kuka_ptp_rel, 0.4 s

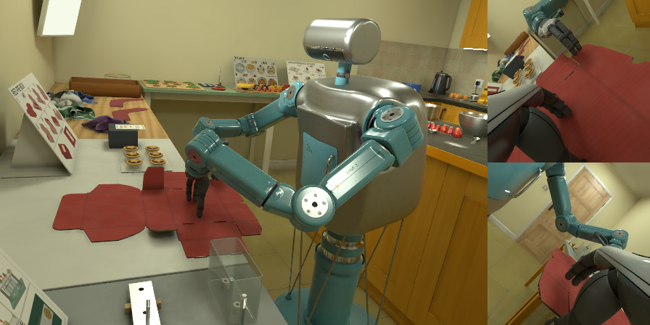R joints 29 56 -25 111 117 -61 -68, 422 -170 17, 3 49 -87, 5 87 49, 65, tips 15 7 125, 21 87 125, 4 87 125. L joints 65 13 -42 82 71 -88 -45, 540 22 16, 1 -1 -100, 5 100 -1, 82, tips 15 1 124, 21 -93 126, 4 -99 125. Torso joints 189. Base. Camera 784 923 458, -36 -88 -31, -93 35 10

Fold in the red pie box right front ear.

R: PTP_REL {A1 7.67, A2 -1.70, A3 -5.13, A4 5.03, A5 -7.79, A6 1.00, A7 12.36}
L: PTP_REL {A1 0.05, A2 0.04, A3 0.05, A4 0.09, A5 0.05, A6 -0.07, A7 0.05}
L: GRIP(76.9)
L: SET_thumb({thumb_x 0.0, thumb_y -5.2, thumb_z 0.2})
L: SET_index({index_x 0.4, index_y 3.4, index_z 0.1})
L: SET_middle({middle_x -0.1, middle_y 2.1, middle_z 0.8})
